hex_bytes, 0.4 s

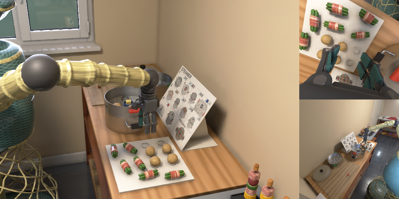R 11 778 1266, -1 100 1, -41 -1 91, 63. Base. Camera 927, 1 45 89, 100 -3 0

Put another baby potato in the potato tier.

7C76B5A76817809876710800800800
